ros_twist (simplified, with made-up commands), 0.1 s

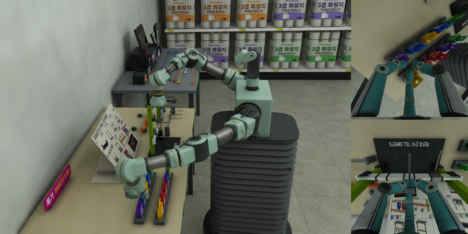R 520 5 209, 2 0 -100, 44 90 1, 7, tips 0 -7 145, 5 2 145, -19 11 146. L 496 558 132, 3 -49 -87, 5 -87 49, 15, tips 0 16 146, 13 -7 146, -13 -8 146. Base. Camera 128 1670 1052, 16 -89 -44, -99 -16 -3

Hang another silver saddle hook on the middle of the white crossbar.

right_twist: {linear: {x: -0.003, y: 0.000, z: -0.019}, angular: {x: 0.00, y: 0.00, z: 0.00}}
right_gripper: {position: 0.009}
right_thumb: {thumb_x: 0.000, thumb_y: 0.000, thumb_z: 0.000}
right_index: {index_x: 0.000, index_y: 0.000, index_z: 0.000}
right_middle: {middle_x: 0.000, middle_y: 0.000, middle_z: 0.000}
left_twist: {linear: {x: 0.000, y: 0.000, z: 0.000}, angular: {x: 0.00, y: 0.00, z: 0.00}}
left_gripper: {position: 0.015}
left_thumb: {thumb_x: 0.000, thumb_y: 0.000, thumb_z: 0.000}
left_index: {index_x: 0.000, index_y: 0.000, index_z: 0.000}
left_middle: {middle_x: 0.000, middle_y: 0.000, middle_z: 0.000}
cmd_vel: {linear: {x: 0.000, y: 0.000}, angular: {z: 0.00}}
